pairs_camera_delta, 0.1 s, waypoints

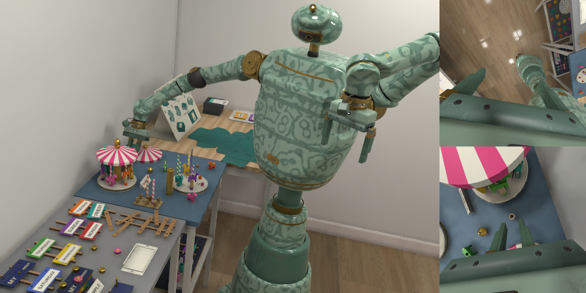R -395 34 1920, -23 97 6, -93 -24 28, 25. L 328 7 1129, -10 90 42, -65 -38 66, 110. Base. Camera 948, 11 -90 -42

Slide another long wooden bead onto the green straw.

R: position x=-8 y=+18 z=-7 | L: position x=+0 y=+0 z=+1 rotation rx=-0.1 ry=-0.1 rz=+0.1 | base forward=+0 left=+0 turn_left=+0.0
